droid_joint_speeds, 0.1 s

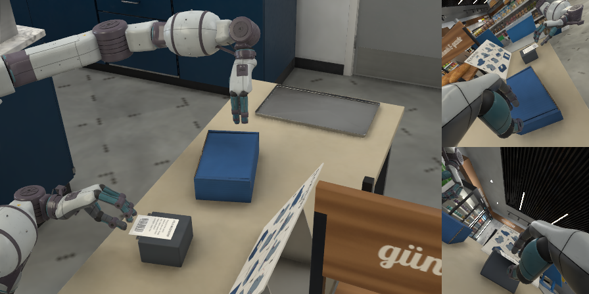R joints 116 45 -106 137 -24 -95 99, 698 -69 87, 82 0 -57, 57 1 82, 30, tips 22 33 154, 30 83 155, 5 83 154. L joints 132 42 -88 48 124 -86 -72, 916 386 154, 0 0 -100, -20 98 0, 30, tips 22 -33 153, 30 -83 155, 6 -84 155. Torso joints 275. Base. Camera 1236 -1097 1084, -21 80 -57, 97 22 -4

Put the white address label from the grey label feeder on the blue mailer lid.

[0.01, -0.06, -0.11, -0.29, -0.27, 0.10, 0.27, 0.75, 0.000, 0.000, 0.000, 0.000, 0.000, 0.000, 0.000, 0.000, 0.000, -0.01, 0.01, 0.00, 0.02, 0.00, 0.01, 0.00, 0.75, 0.000, 0.000, 0.000, 0.000, 0.000, 0.000, 0.000, 0.000, 0.000, 0.006, 0.000, 0.000, 0.00]
